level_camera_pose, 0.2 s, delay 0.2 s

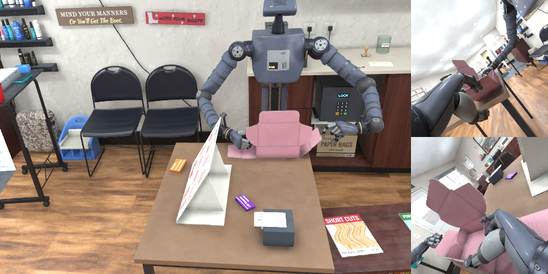R 195 959 1636, 100 7 -5, -6 4 -100, 65, tips 18 -9 123, 16 99 126, 6 43 75, -10 40 67, -22 39 60. L 555 961 1615, -68 73 5, 73 68 -6, 48, tips 15 -15 124, 24 -78 126, 7 -79 125, -10 -40 66, -22 -39 60. Base. Camera 1828, -3 49 87, 100 6 0
R549740659600507495494504400065t500500500i500500500m500500500r500500500l500500500 L639740654432573505573568494048t500500500i500500500m500500500r500500500l500500500 B500500500

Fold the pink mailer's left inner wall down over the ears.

R548742659600508495494504400064t488503499i496503498r500500501 L632738654432573505573568494048
